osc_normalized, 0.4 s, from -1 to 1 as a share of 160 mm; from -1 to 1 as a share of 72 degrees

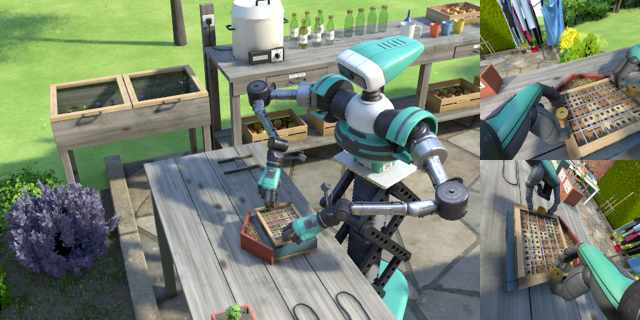R 425 -91 99, 0 -2 -100, 84 55 -1, 33, tips 15 22 124, 24 70 125, 6 70 125, -10 41 63, -21 39 56. L 481 106 97, -7 -50 -86, -95 29 -9, 52, tips 16 -13 124, 24 -80 126, 7 -80 125, -10 -40 66, -21 -39 59. Base. Camera 1414 1174 1263, -48 -71 -52, -82 57 -4

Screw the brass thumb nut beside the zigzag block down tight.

[-0.002, -0.002, -0.003, -0.001, -0.002, 0.466, 0.32, 0.000, 0.000, 0.000, 0.000, 0.000, 0.000, 0.000, 0.000, 0.000, 0.001, -0.001, 0.011, -0.001, 0.000, 0.010, 0.000, 0.000, 0.000, 0.000, 0.000, 0.000, -0.14, 0.000, 0.000, 0.000, 0.000, 0.000, 0.000, 0.000, 0.000, 0.000, 0.000, 0.000, 0.000, 0.000, 0.000, 0.000, 0.000, 0.000, 0.000]
